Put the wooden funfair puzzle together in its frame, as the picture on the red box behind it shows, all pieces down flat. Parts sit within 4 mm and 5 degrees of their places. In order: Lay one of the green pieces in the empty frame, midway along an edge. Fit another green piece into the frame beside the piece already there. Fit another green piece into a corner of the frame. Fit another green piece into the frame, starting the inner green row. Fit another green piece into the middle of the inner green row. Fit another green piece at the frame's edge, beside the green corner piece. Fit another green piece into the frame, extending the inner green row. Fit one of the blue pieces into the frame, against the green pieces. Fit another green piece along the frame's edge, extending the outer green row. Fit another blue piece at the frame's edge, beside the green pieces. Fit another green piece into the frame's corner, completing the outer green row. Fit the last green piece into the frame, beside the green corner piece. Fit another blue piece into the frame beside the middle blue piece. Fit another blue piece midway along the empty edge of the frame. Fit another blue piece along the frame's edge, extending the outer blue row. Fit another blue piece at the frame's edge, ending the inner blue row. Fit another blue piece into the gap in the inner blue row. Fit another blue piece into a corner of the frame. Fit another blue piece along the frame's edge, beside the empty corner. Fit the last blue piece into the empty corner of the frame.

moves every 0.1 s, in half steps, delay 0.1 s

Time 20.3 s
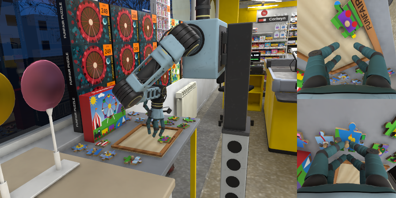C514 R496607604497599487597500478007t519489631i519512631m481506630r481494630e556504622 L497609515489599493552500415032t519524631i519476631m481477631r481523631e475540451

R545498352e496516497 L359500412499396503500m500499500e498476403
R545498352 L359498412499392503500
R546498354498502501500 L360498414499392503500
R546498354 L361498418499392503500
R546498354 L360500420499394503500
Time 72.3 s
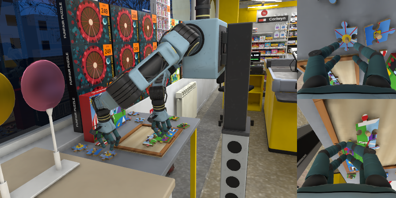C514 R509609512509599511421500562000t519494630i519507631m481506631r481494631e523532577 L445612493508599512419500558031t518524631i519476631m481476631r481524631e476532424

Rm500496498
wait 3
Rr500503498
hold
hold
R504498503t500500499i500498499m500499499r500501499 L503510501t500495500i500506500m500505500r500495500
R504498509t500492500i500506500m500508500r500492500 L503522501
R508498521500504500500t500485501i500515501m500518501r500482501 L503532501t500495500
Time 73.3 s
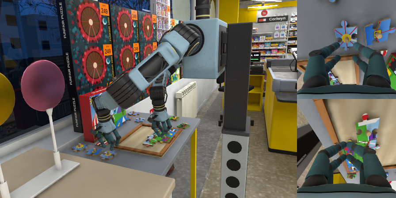C514 R509609513509599511421500562000t519493630i519507630m481507630r481493630e523532577 L445613494508599512419500558027t518522631i519478631m481478631r481522631e476532424

R514500533500508500500t500483501i500518501m500520501r500481501 L503532501t500495500i500506500m500504500r500495500
R519500549500512500500t500488501m500515501 L503526501t500495500i500506500m500504500r500495500
R522500560500514500500i500507500m500507500r500493500 L501516502t500495500i500506500m500504500
R525500568500516500500t500499500r500498500 Lt500495500i500506500m500504500r500495500
R526500569500518500500m500500499 L502502499t500495500i500506500m500504500r500495500
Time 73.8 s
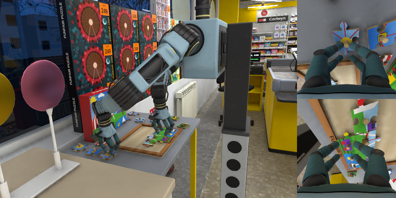C514 R511609520509599510425500566032t519475631i519524631m481526632r481474631e526532584 L445618494509599512419500558012t518514631i519486631m481484631r481515631e476534426

R525500572500518500500m500499500r500501500 Lt500495500i500503500m500504500r500495500
R525500572500518500500m500499500 Lt500501500i500501499m500504500r500495500
R525500572500518500500 Lt500501499m500504500r500495500
R525500572500518500500m500499500r500501500 Lm500504500r500495500
R525498572502518499500m500499500r500501500 Lm500504500r500495500
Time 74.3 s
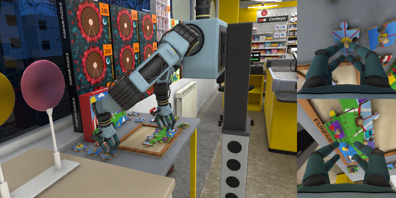C514 R516609534510599509434500575032t519476631i519524631m481525631r481475631e532529597 L445618494508599512419500558010t518513631i519487632m481489631r481509631e476534426

R525498572502518499500 Lt500497499i500505498m500502499r500498499
R527498571502518499500r500501500 Lt500494498i500509497m500506497r500494497
R525500572500518500500 Lt500495499i500507498m500503498r500497498
R527500571500518500500 L503492501m500503498r500497498
R525500572500518500500 L503484501
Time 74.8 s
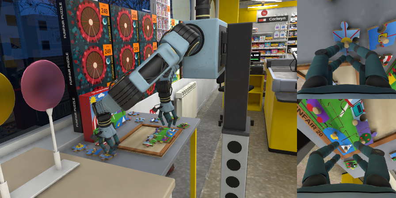C514 R521609548511599508443500582032t519476631i519524631m481524631r481476631e542526608 L445618494508599512419500558007t518512631i519489631m481492630r481505630e476534426

R525500572500518500500 L504468503498504501500i500507497r500497498
R525500570500518500500 L510456506500514500500m500504499
R525500570502518499500 L523448516500536500500t500496498r500496498
R525500572502518499500 L539448526500562500500t500495498
R525500572502516499500 L556460538500590500500i500508497m500504498
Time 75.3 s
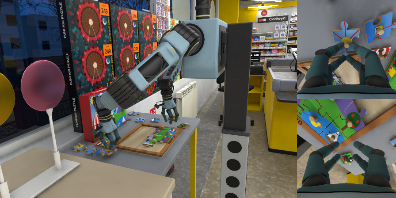C514 R525609562512599506454500589032t519476631i519524631m481524631r481476631e554521616 L447612495509599511425500566007t518512631i519489631m481492630r481505630e475532425

R525500572500518500500 L566470546500612500500m500505498r500495498
R525500570501518502500 L572484550500628500500t500494498i500509496m500506497r500494497
R525500570501518502500 L573490552500634500500i500511496m500507497r500493497
R525500570500518500500 L571496552500636500500t500493497i500512495m500508496r500492496
R525498570502518499500 L567498552500638500500t500492497i500513495m500509496r500491496
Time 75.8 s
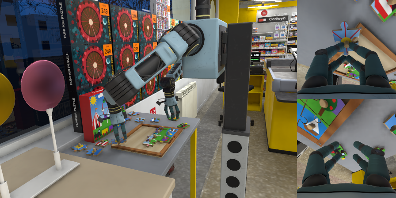C514 R530609576513599505465500594032t519476631i519524631m481524631r481476631e566516622 L459607504514599501493500600007t518512631i519489631m481493630r481505630e472532431

R525498570502518499500 L562498552500638500500
R525498570502518499500 L559498554500638500500
R525500570500518500500 L557500555500638500500i500513494
R525500570500516500500 L556500558500638500500
R525500570500518500500 L552498559500638500500
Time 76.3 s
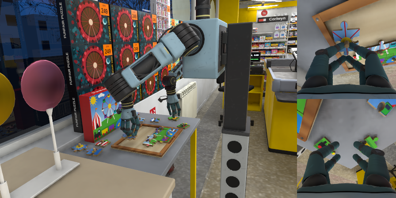C514 R534609590514599503477500597032t519476631i519524631m481524631r481476631e577511624 L471607514509599489576500566006t518512631i519489631m481493629r481505629e469532444

R522498569500518500500 L552498562500636500500
R523498567500518500500 L548498564500634500500
R521498563503516501500 L545498563500628500500
R519502555503514501500 L538500557502612499500
R517506545503510501500 L533502546501590497500
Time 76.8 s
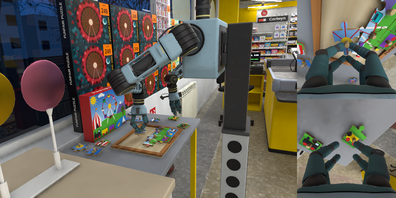C514 R539609603514599501488500599032t519476631i519524631m481524631r481476631e587507625 L480607527497599486598501481006t518512631i519489631m481493629r481505629e469531460

R511510528500508500500 L522504532502562499500
R506514517 L513506518500538500500
R503514505 L506506508
R501512502 L504506503
hold
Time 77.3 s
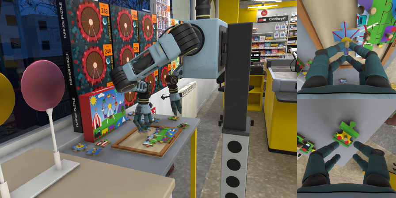C514 R540611609514599501492500600032t519476631i519524631m481524631r481476631e589507624 L483608532492599488585500448006t518512631i519489631m481493629r481505629e470529468

hold
L501500497
L501500497
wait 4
R499498494 L499500494
hold
hold
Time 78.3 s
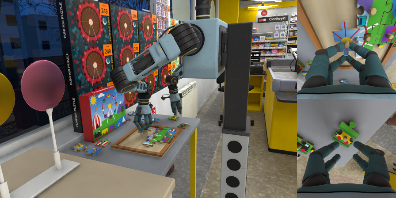C514 R540612609514599501492500600032t519476631i519524631m481524631r481476631e588507624 L484609532492599488585500448006t518512631i519489631m481493629r481505629e470530468

hold
hold
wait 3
R500510496t500505500i500494500m500495500r500505500 L497512495500498500500
R500522496 L495524494500496500500
R500532496t500505500m500495500r500505500 L495530494
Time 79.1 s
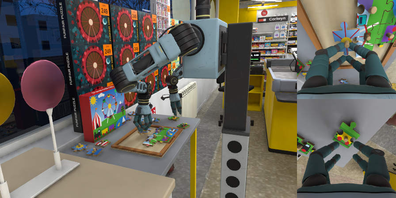C514 R540612608514599501492500600031t519477631i519523631m481524631r481476631e588507624 L483609532492599488585500448006t518512631i519489631m481493629r481505629e470530468

R500532496t500505500i500494500m500495500r500505500 L497528495
R500524496t500505500i500494500m500495500r500505500 L501524497
R501516497t500505500i500494500m500495500r500505500 L501520497
R501506497t500505500i500494500m500495500r500505500 L501518497
Rt500505500i500494500m500495500r500505500 L501514497
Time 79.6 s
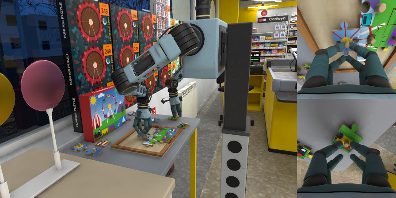C514 R540618608514599501492500600013t519485631i519514631m481516631r481484631e585510624 L483615531493599488586500449006t518512631i519489631m481493629r481505629e471532469

Rt500505500i500494500m500495500r500505500 L501512497
Rt500500499i500499500m500495500r500505500
Rt500500499i500500499m500495500r500505500
Rm500495500r500505500
Rm500495500r500505500
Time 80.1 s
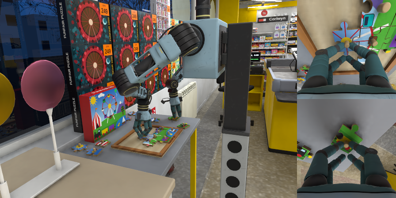C514 R540618608514599501492500600010t519487631i519513632m481509631r481491631e585510624 L483617531493599488586500449006t518512631i519489631m481493629r481505629e472533469

Rt500504499i500492497m500496498r500504498
Rt500507497i500487495m500492495r500508495
Rt500509496i500483493m500488493r500511493
Ri500485494m500489494 Lt500494498i500510496m500507497r500493497
R501492497 Lt500498499i500503499m500502499r500498499
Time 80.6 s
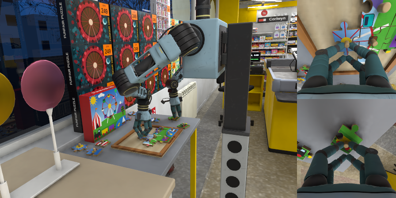C514 R540618608514599501492500600007t519488631i519511631m481506630r481494630e585510624 L483617531493599488586500449006t518512631i519490631m481493629r481505629e472533469

R501484497t500508497r500510495 L501496497t500501500i500499500m500499500r500501500
R498468492 L501486497t500503500i500497500m500497500r500503500
R495456480 L501476497t500505500i500495500m500495500r500505500
R486448451 L497464493t500513500i500487500m500487501r500516501
R477448420500498500500e477496502 L490458483500498500500t500510500i500489500m500487501
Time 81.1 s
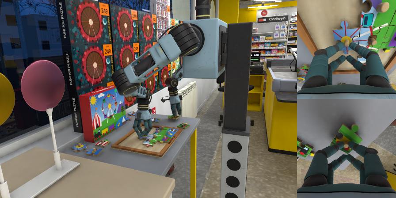C514 R540614607514599501492500600007t519488630i519511631m481506630r481494630e586509624 L483615531493599488586500449012t518515631i519487631m481490630r481508630e471532468

R467460383500496500500 L473462457500496500500t500506500m500489501r500513501
R457472354 L454472427500492500500
R452484334500494500500 L432484395500488500500m500497500
R450492325 L416492369500486500500
R449496323500494500500e360564458 L406498352500486500500m500499500r500501500
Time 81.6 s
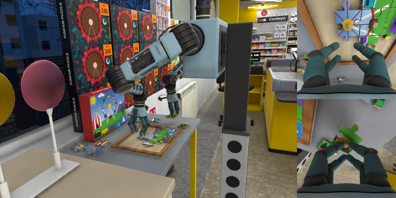C514 R533607586514599501490500600007t519488630i519511631m481506630r481494630e576512624 L477609523493599488588500452032t518524631i519476631m481477631r481523631e467528459

R451498322e357566442 L401498343500484500500
R449498323500494500500e358564424 L400498341500484500500
R451498322e365564407 L400500341500484500500
R449498323498494501500 L400500341498484501500
R450498325 L401500343498484501500
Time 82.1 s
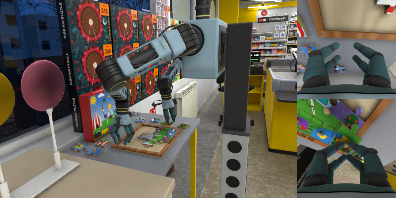C514 R523607552514599503487499599007t519488630i519511631m481506630r481494630e549524613 L457609493494599488592500461032t518524631i519476631m481477631r481524631e466520432

R452498328498494501500 L403498347498484501500
R455498335 L408498353500486500500
R462498359498496501500 L420500374500488500500
R470500386 L436504398498490501500
R479502424497498504500 L457508432
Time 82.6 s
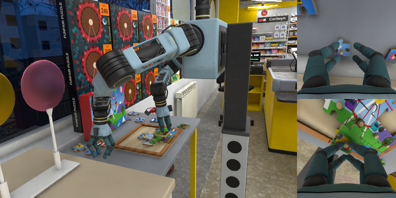C514 R513607519515599503484499599007t519488630i519511631m481506630r481494630e529534588 L439609464496599488596500471032t518524631i519476631m481476631r481524631e472513414

R488504455497498504500 L477512460498496501500
R495506480 L489512481
L498510492
R502504499 L502506499
hold
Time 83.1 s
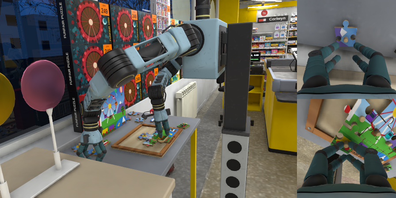C514 R510608509514599503482500598007t519488630i519511631m481506630r481494630e526536578 L433612455497599487597500474032t518524631i519476631m481476631r481524631e473513412

hold
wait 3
R504500503 L504498503
hold
R504500503 L504498505
hold
